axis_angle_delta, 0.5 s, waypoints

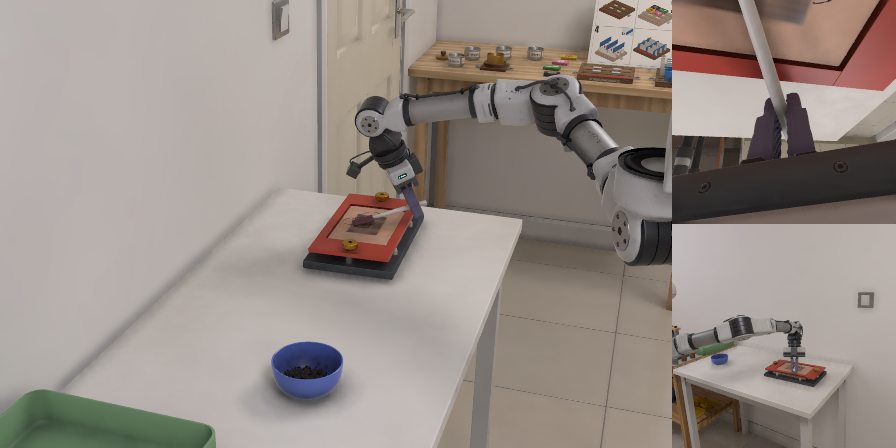R 698 -374 70, -37 -19 -91, 46 -89 0, 7. Base. Camera 276 1358 825, 30 -86 -41, -95 -33 0

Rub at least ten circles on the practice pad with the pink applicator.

position: -2.5 -3.4 0.0; rotation: -0.60 0.80 -0.02 1.7; gripper: 0.0
base: 0.0 0.0 0.0
